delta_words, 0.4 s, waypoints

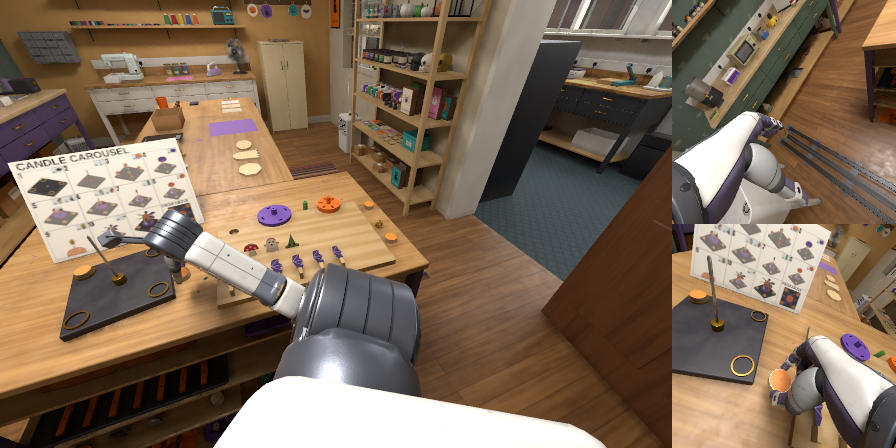R -379 482 444, -26 96 -6, -28 -1 96, 21, tips 15 22 125, 15 69 125, 7 45 63, -10 43 56, -22 42 51. L -549 330 -314, 0 100 0, 99 0 -16, 96, tips 15 12 123, 21 -106 124, 4 -106 125, -13 -107 122, -28 -104 102. Base. Head -81 37. Camera 577, 0 61 80, 100 0 0

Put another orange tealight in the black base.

R left 135 down 17 near 53 tipleft 1 close 15t500513498i502488497m500500500r500500500l500500500 L right 0 tipaway 0 E501500
